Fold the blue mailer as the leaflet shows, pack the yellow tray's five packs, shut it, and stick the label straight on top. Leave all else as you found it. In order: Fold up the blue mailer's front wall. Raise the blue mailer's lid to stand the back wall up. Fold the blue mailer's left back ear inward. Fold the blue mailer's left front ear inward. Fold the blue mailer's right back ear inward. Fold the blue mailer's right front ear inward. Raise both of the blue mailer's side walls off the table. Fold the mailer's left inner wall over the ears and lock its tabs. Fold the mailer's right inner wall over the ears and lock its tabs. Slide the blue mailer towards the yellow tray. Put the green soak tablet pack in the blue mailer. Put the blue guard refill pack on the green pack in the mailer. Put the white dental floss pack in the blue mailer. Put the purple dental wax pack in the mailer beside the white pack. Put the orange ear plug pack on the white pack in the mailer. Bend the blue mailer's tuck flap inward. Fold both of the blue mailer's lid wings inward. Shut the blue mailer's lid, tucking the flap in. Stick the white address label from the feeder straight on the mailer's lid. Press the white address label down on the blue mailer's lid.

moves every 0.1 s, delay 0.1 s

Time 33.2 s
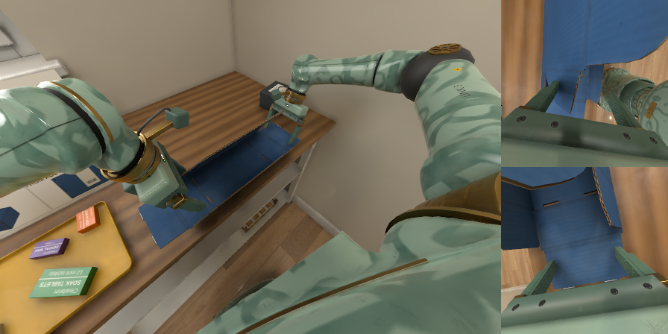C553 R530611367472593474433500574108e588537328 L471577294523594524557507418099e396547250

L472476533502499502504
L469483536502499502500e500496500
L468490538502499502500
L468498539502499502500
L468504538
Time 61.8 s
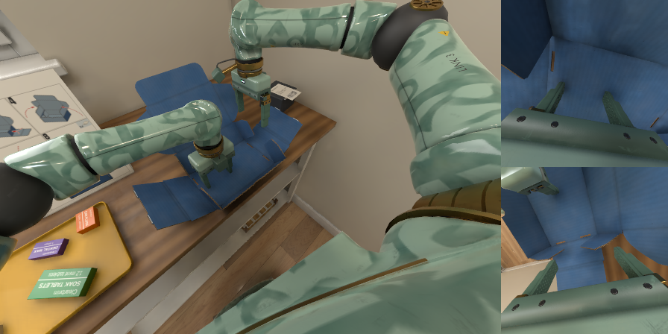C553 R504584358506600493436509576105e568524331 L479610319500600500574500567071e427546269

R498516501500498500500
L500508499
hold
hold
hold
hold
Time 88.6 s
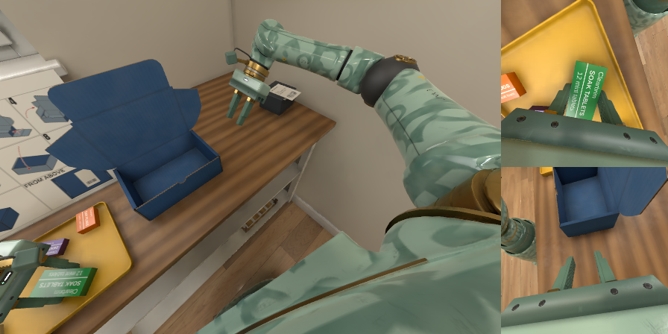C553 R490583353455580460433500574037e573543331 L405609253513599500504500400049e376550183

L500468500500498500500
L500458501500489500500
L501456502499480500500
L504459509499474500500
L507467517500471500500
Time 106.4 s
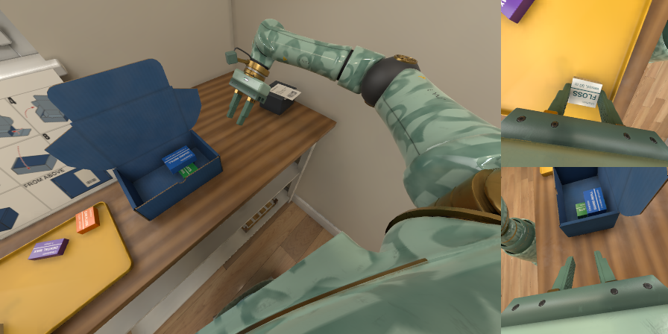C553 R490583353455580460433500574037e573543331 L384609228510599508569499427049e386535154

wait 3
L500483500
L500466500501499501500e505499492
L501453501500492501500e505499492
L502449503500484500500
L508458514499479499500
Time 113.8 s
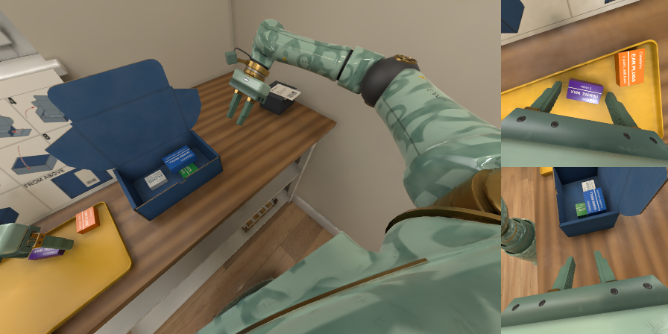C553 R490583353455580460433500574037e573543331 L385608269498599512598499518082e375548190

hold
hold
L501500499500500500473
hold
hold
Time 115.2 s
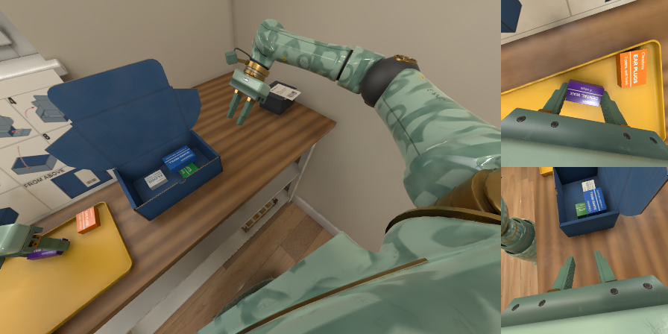C553 R490583353455580460433500574037e573543331 L385607269498599512598500518059e375548190

L502451501499492500500
L512457506499491500500
L525469513499490500500
L538484519500489500500
L548495524500489500500
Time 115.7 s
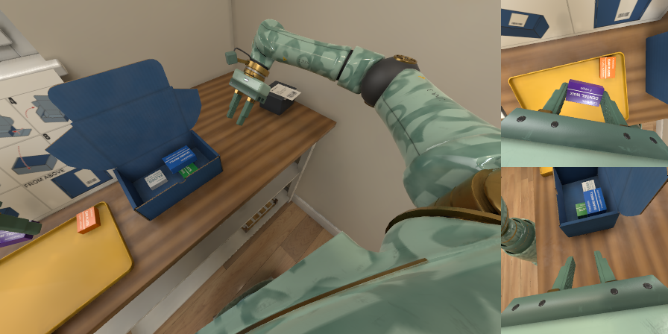C553 R490583353455580460433500574037e573543331 L390585272496599511595500531059e374540196

L551499526500490500500
L550500526500490499500
L547500530501490499500
L543500536501490500500
L540501540500489500500
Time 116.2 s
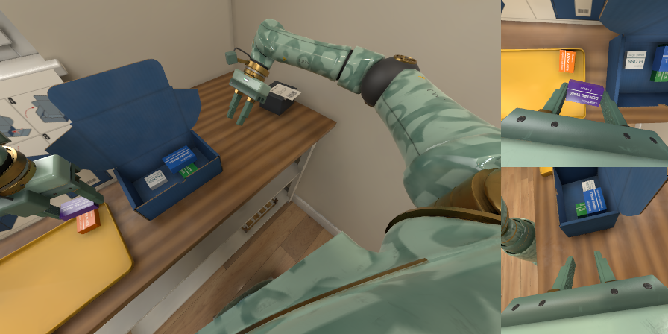C553 R490583353455580460433500574037e573543331 L417584286494599510587500549059e378536221

L538501542500489500500
L540501541501490500500
L540502536502490499500
L526501522
L508500508501498500500
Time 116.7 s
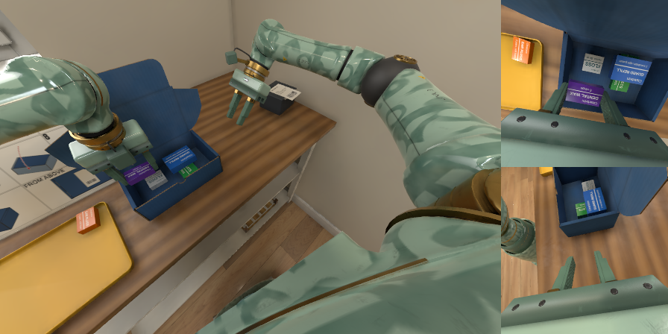C553 R490583353455580460433500574037e573543331 L439585308492599508575501566059e395532249

hold
hold
hold
L500519500
L499538500e499530500
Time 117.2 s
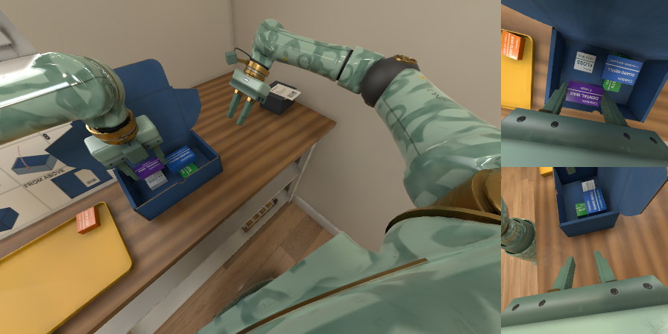C553 R490583353455580460433500574037e573543331 L441586310492599509574500567059e397534251

L499548500
L499546499
L500533499
L500519499501500500514
L500508499501500500513
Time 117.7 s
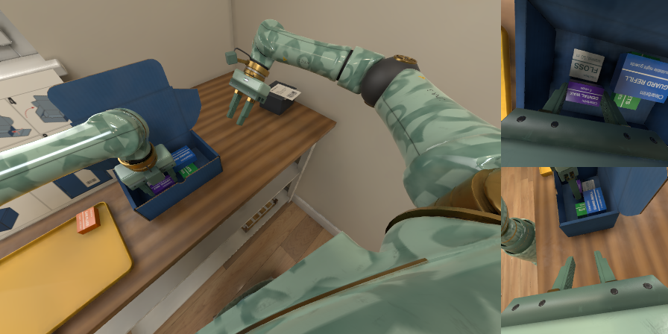C553 R490583353455580460433500574037e573543331 L441607310492599508574500567059e397547250

hold
hold
hold
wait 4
L500482500
L500463500
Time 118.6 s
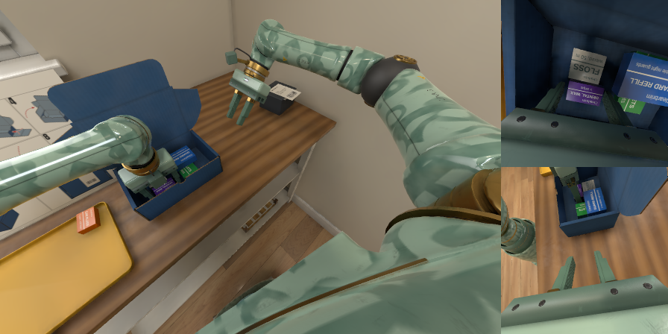C553 R490583353455580460433500574037e573543331 L440609310492599509574500567072e397548250

L501451500
L499448498499501500497
L488460489
L477475480500502500500
L468489472500503499500e473499466
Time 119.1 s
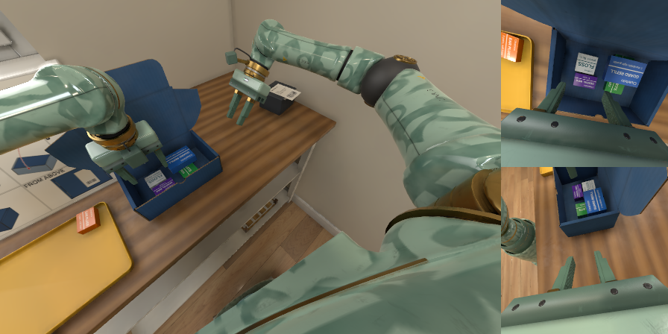C553 R490584353455580460433500574037e572543331 L438586308492599509575500566069e394533248

L464497466499504499495e472506461
L463501458499504500500e471507452
L464501454499504500500
L460501460499504500500
L457503474499504500495
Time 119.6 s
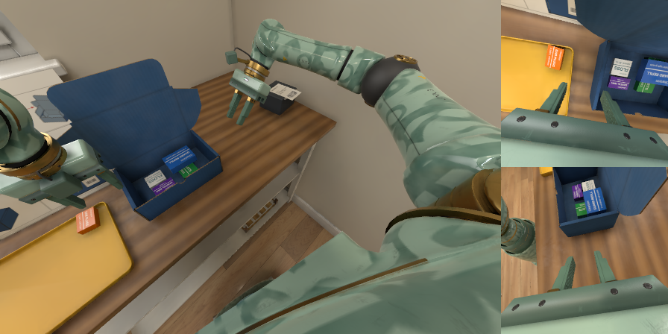C553 R490583353455580460433500574037e573543331 L419583289493599510579499561064e379534225

L453507492499504500500
L455510506499504501500
L472508506
L491503502
hold
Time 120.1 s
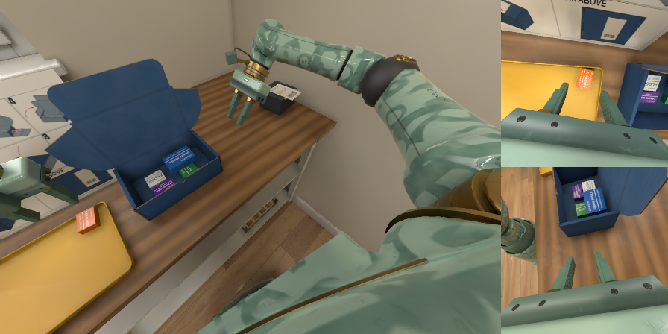C553 R490583353455580460433500574037e573543331 L398587285494599509583500555059e376538211

hold
hold
L502518500
L503534501
L502533500
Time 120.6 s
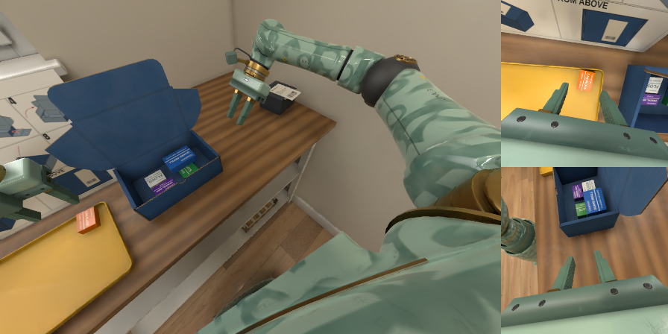C553 R490583353455580460433499574037e573543331 L397590285493599509583500556059e375540212

L500522499
L500511499
hold
hold
hold
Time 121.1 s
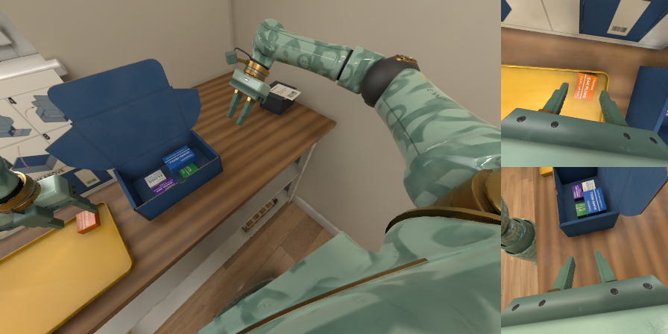C553 R490583353455580460433500574037e573543331 L398601286493599509583500556059e376545212

hold
L501507499
L501514499
L500514500
L500510500
L501510499
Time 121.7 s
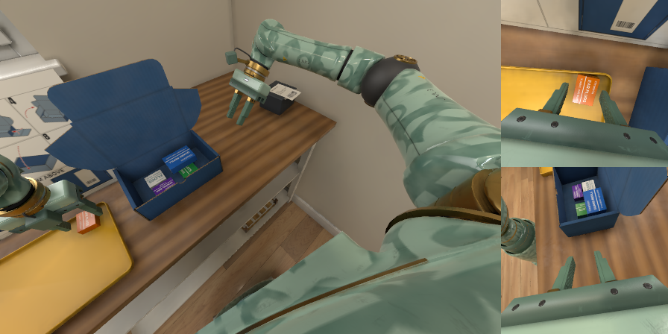C553 R490583353455580460433500574037e573543331 L398606286493599509583500556059e376548212

L501510499
L500506499
hold
hold
L500499500501500500475
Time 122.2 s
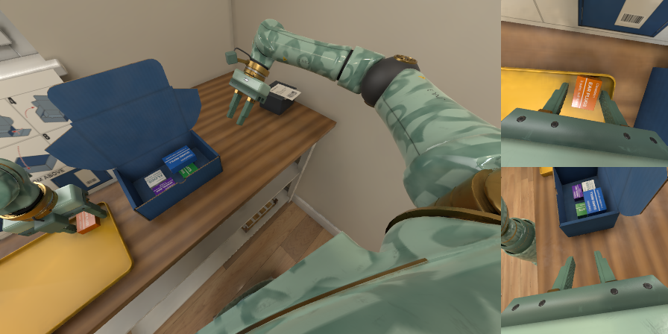C553 R490583353455580460433500574037e573543331 L398609285493599509583500556059e376550212

hold
L501500499500500500500
hold
L500499500
L500499500500500500493
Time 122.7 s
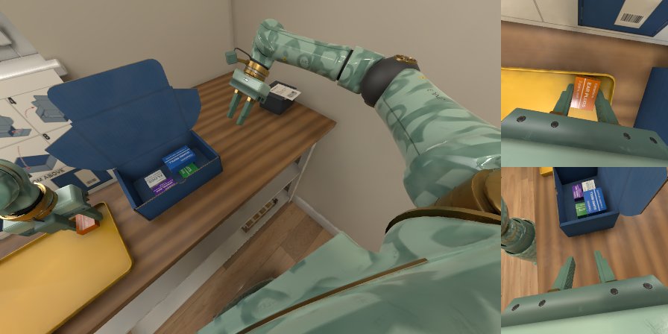C553 R490583353455580460433500574037e573543331 L398609285493599510583500556039e376550211

L500499500500500500504
hold
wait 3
L500484499
L500467500
L501456500500499500500
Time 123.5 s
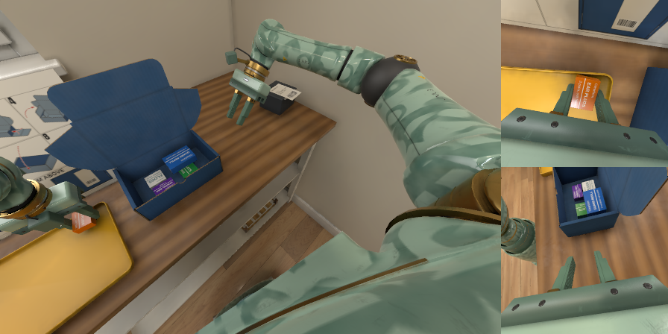C553 R490583353455580460433500574037e573543331 L398604285493599510583500556038e376548211

L502451499499498500500
L511458493499497500500
L523469488500497500500
L535484495500497500500
L544496508499497499500
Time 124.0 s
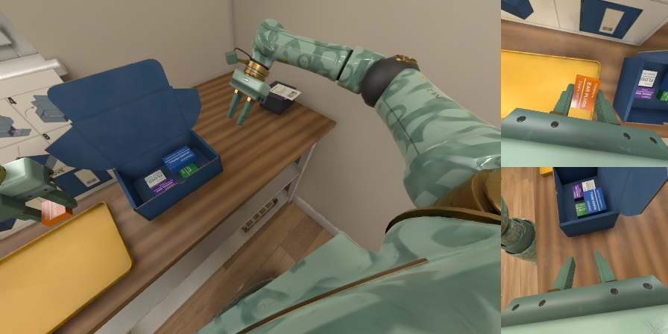C553 R490583353455580460433500574037e573543331 L404584283492599511580500559038e375537212

L545501524499497499500
L540500536500497500500
L530500546500497500500e524501551
L522501552501497500500
L520503555501497500500
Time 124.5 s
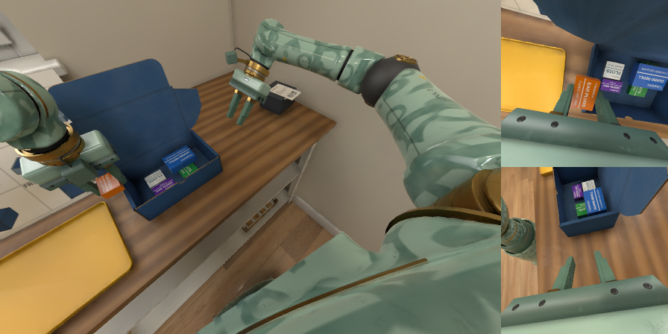C553 R490583353455580460433500574037e573543331 L425584300492599508577501564038e384533235

L518502551501497500500
L512501531502498500500
L504500510
hold
hold
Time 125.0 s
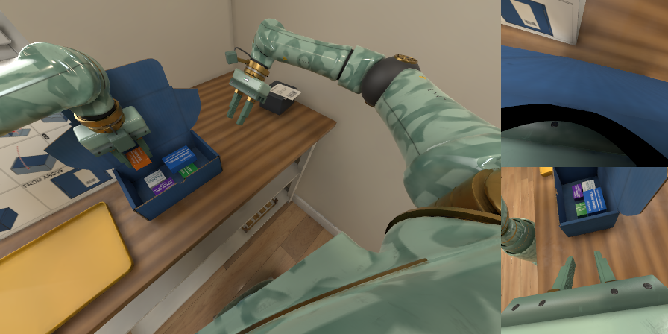C553 R490583353455580460433500574037e573543331 L432584317492599509574500567038e397534251

L500500500
hold
L500502499
L501516499
L501532498
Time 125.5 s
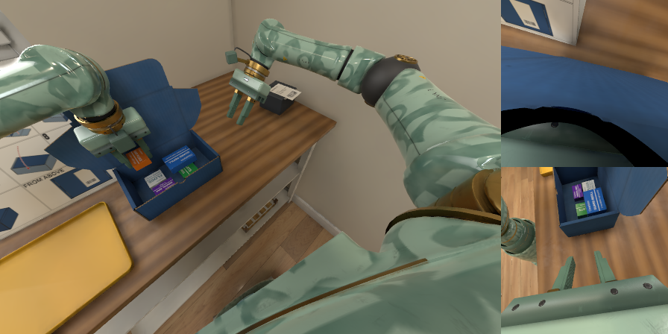C553 R490583353455580460433500574037e573543331 L432586317492599509574500567038e396535251

L501540498
L501538499
L501528499
L500516499500500500514
L500506499500500500513
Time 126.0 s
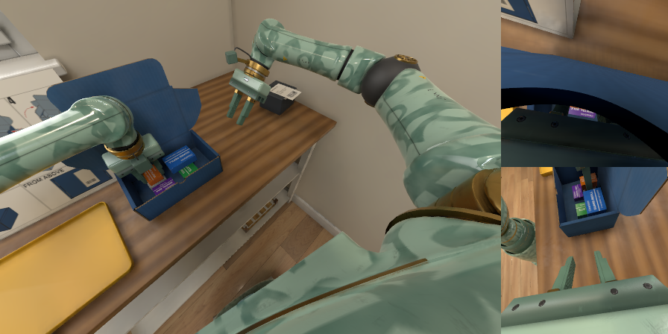C553 R490583353455580460433500574037e573543331 L432604317492599509574500567039e397546250

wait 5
L500500499
hold
hold
hold
R502500498500501500500 L500480500
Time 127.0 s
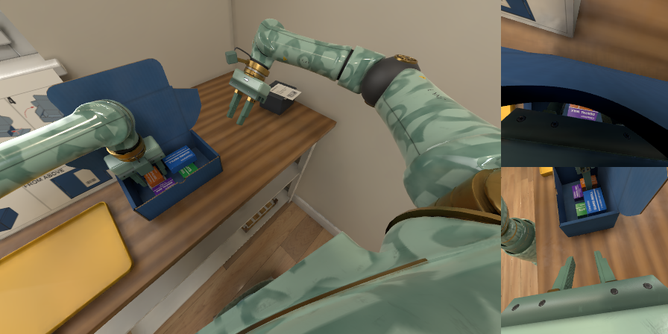C553 R490583353455580460433500574037e573543331 L432605317492599509574500567051e397547250

R504500496500502499500 L500461500
R506500495500503500500e510496498 L503450498
R505500495500503500500 L507450494
R505500495500503500500 L516462484501502500500e498477497
R504500495500503500500 L525477477502507500497
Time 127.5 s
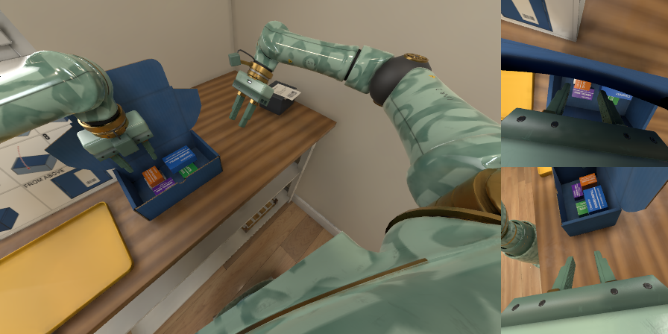C553 R492584351454580462436500577037e577542330 L434584315492599509575500567051e396534250

R505500495500503500500 L521489483505517499500
R505500495500503500500 L513494493509526498500
R504501496500503500500 L509497498510531497500
R504500495500503500500 L508497499511532498496
R505500495500503500500 L509496500511532498500e491528487
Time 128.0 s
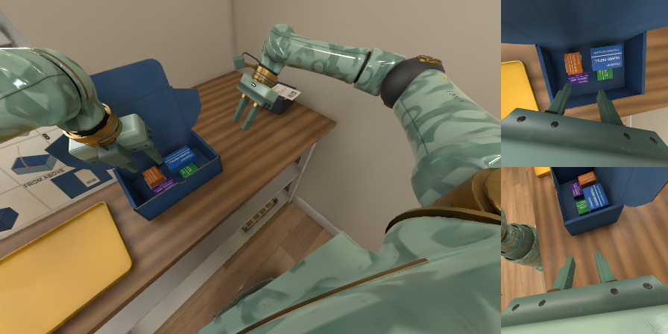C553 R495584349452580465441500580037e582542329 L442579309502597525595490529044e391537245

R506500496500503500500 L510495500511532498500
R505501496499503500500 L509496499511531498500
R505501495499503500500 L509495499512531498496
R504500495500502500500 L510495498512532498500
R505500496500502500500 L510495498511532498500
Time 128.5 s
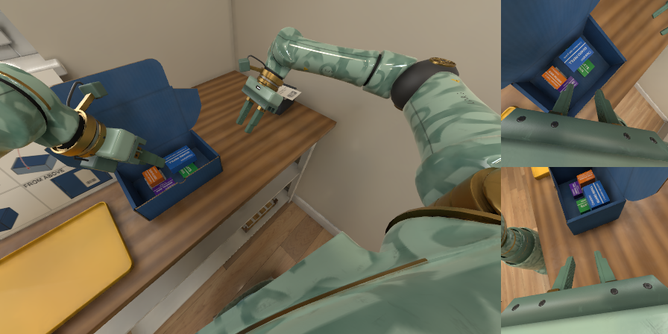C553 R498585346450580467445500584037e587542327 L448576309525589537594487468040e388550238

R505500495500503500500 L511495498511532498500
R505500495500503500500 L510495497511532498496e504521496
R505500496500503500500 L510495496511531498500
R504501496500503500500 L509496496511529498500
R503500497 L506497498507518498500
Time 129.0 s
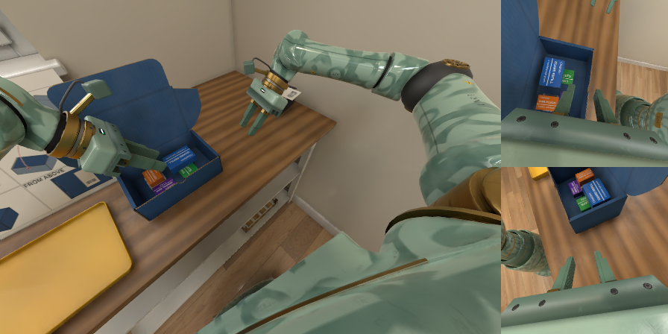C553 R500585344448580470450500587037e591542325 L453574308550580532558497419036e389561235

hold
L500499499500501500500
L500500499
hold
hold
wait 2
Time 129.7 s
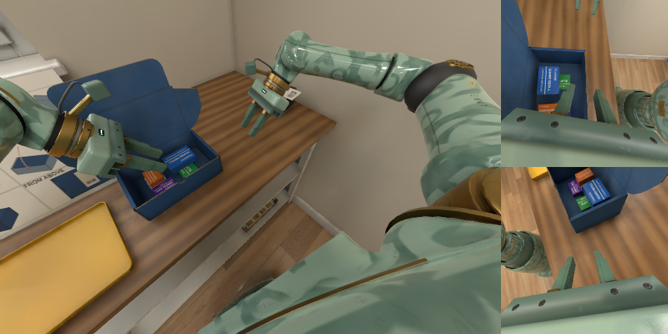C553 R500585344448580470451500587037e592542325 L454574307554579530549499413036e389563235

hold
R499499499
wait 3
B500498505
B501490518
B503481536
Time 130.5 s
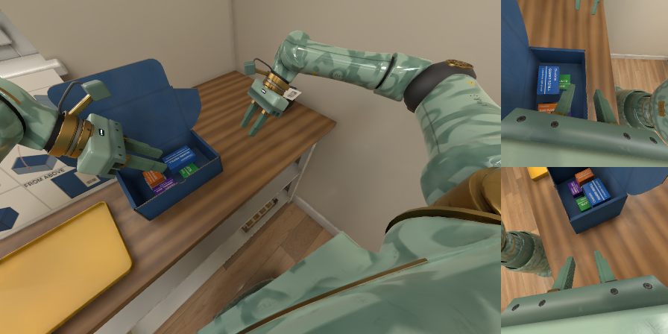C553 R500585344448580470451500587037e592542325 L454574307554579530549499413036e390563235

B504474549
B505470554
B504472552
B503478541
B502487525
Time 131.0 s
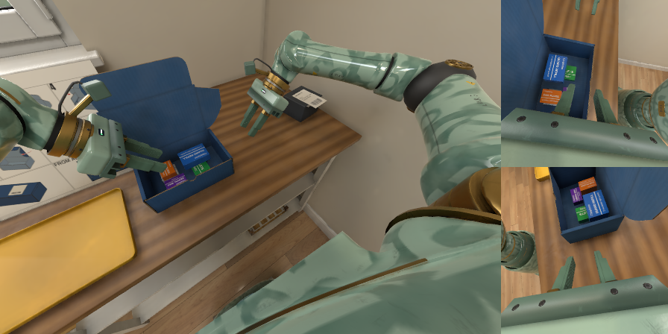C553 R500585344448580470451500587037e592542324 L454574307554579530549499413036e389563235

hold
hold
hold
R501500500
hold
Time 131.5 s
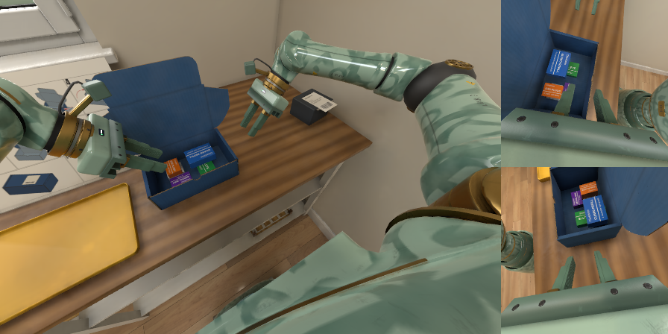C553 R500585344448580470451500587037e592542325 L454574307554579530549499413036e389563235

hold
hold
R500498499 L500498499
R500492499e500500498 L501493499e498487497
R501485499e499497496 L501486499e498476495
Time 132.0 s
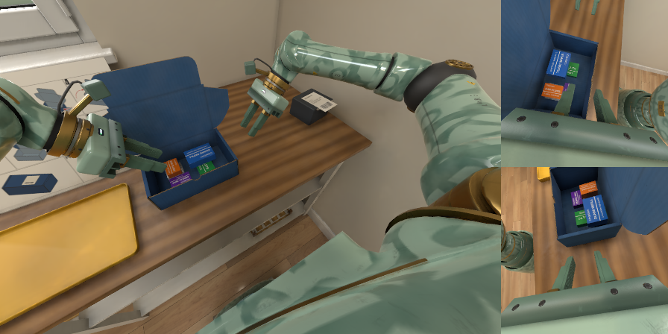C553 R500585344448580470451500587037e592542325 L454573307554579530549499413036e389563235

R501480499501500500500e498491495 L500479498e500470493
R501476499e497487495 L500476498501500500500e501468493
R500472499e497484495 L500472499e501466495
R500475499e497484496 L500475499e502471496
R500479500e497485496 L500479500e503475497
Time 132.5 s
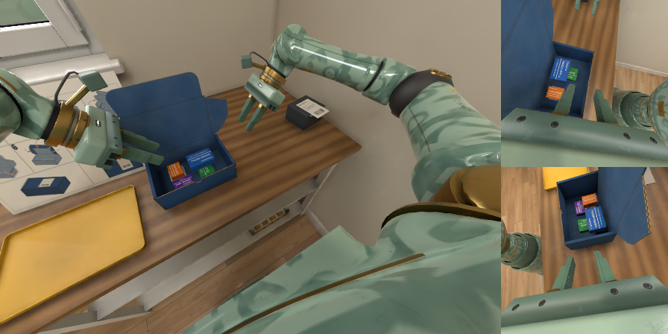C553 R498583348447580471451499587037e588548327 L451571311554578530549500413036e387558237

R500482500e498485496 L500482500e504477497
R500480499e498484496 L500480499e504477497
R500481499e498484496 L500481499e504478497
R500481499e497485496 L501481499e504478497
R500480500e497484496 L500480500e504477497
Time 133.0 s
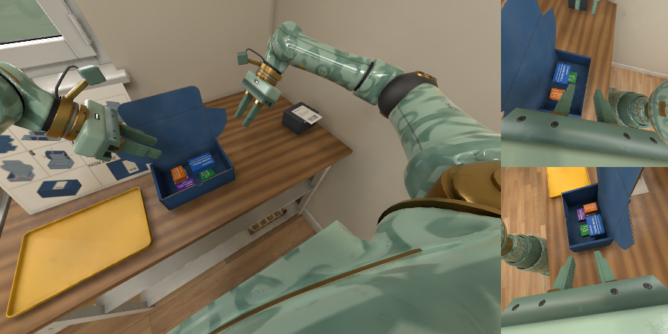C553 R495583352448580471451500587037e584550329 L449572316554578530549500413036e386555239

R500480500e497483496 L500480500e504477497
R500481500e497484496 L500481500e504477497
R500481500e497484496 L500481500e504478497
R500480500e497483496 L499480499e504478497
R500480499e497484496 L499481499e504478497
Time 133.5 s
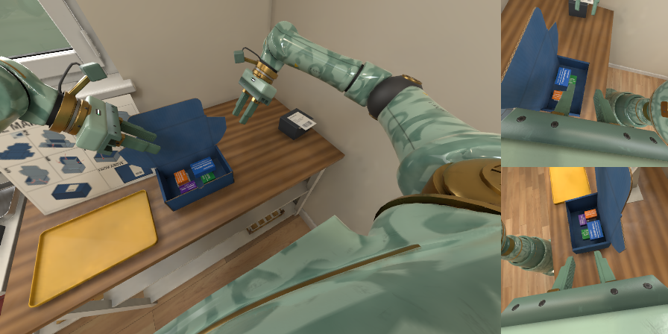C553 R493584356448580471451500587037e580552331 L447572320554578530549500413036e386554241

R500484500500500500500e497486496 L500484500499500500500e504479498
R500490500e497490497 L500490500e504485498
R500497500e497498498 Le502493499
L500499500
hold
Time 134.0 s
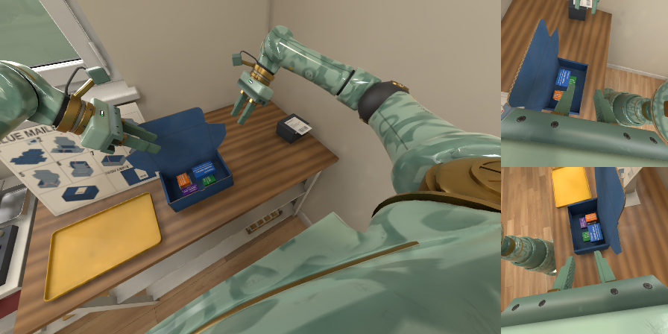C553 R492587359448580470451500587037e577554332 L445575322554579529549499413036e387553242

hold
hold
R493510513 L494498521
R484521528 L486498543
R480527534499500500500 L483499553501500500500
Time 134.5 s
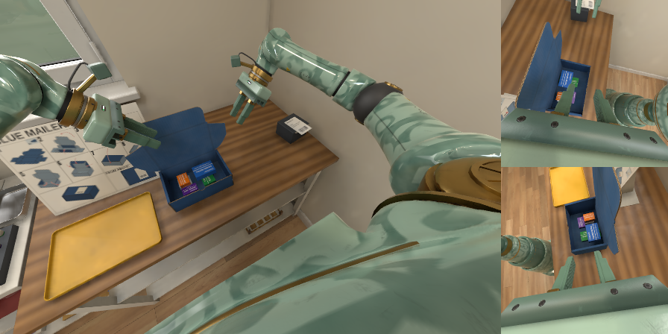C553 R490589363448580471451500587037e575555333 L443574329554579529549499413036e388553245

R481526532 L483499551
R483524525501501501500 L487499546501499501500
R484523518 L492502541
R484523510501501500500 L501510529
R485522504501501499489 L509518517
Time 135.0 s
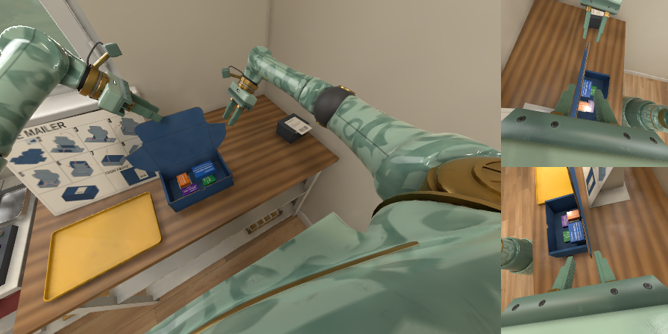C553 R480604376447579470451501587037e552558334 L437576353555578529548499412036e407546264

R487518499 L513522510
R489513496 L514521508
R495507497 L510513505501500501500
R499502499
hold
